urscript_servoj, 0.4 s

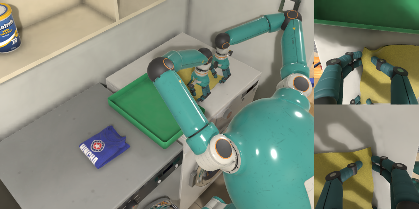R joints 144 80 -108 121 104 -80 -121, 453 -233 18, 2 -12 -99, -99 -11 -1, 20, tips 0 -18 143, 12 18 145, -12 20 145. L joints 150 34 -104 100 -62 67 93, 432 -61 17, 3 0 -100, 99 13 3, 20, tips 0 18 143, 12 -18 145, -12 -18 145. Torso joints 336. Base. Camera -213 726 1003, 53 -44 -72, -65 -76 -1
servoj([2.5136, 1.3918, -1.8823, 2.1100, 1.8158, -1.3978, -2.1172]) # right
rq_move(214) # right
set_thumb([0.000, -0.018, 0.143]) # right
set_index([0.012, 0.018, 0.145]) # right
set_middle([-0.012, 0.020, 0.145]) # right
servoj([2.6204, 0.5990, -1.8129, 1.7440, -1.0874, 1.1639, 1.6316]) # left
rq_move(216) # left
set_thumb([0.000, 0.018, 0.143]) # left
set_index([0.012, -0.018, 0.145]) # left
set_middle([-0.012, -0.018, 0.145]) # left
set_torso([0.336])
set_base([0.000, 0.000, 0.0000])

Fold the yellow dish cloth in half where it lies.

servoj([2.5029, 1.3854, -1.8833, 2.0979, 1.8077, -1.3909, -2.1235]) # right
rq_move(255) # right
set_thumb([0.000, -0.004, 0.140]) # right
set_index([0.012, 0.007, 0.142]) # right
set_middle([-0.012, 0.007, 0.143]) # right
servoj([2.6100, 0.5988, -1.8158, 1.7333, -1.0909, 1.1626, 1.6205]) # left
rq_move(255) # left
set_thumb([0.000, 0.004, 0.139]) # left
set_index([0.012, -0.007, 0.142]) # left
set_middle([-0.012, -0.007, 0.142]) # left
set_base([0.000, 0.000, 0.0001])
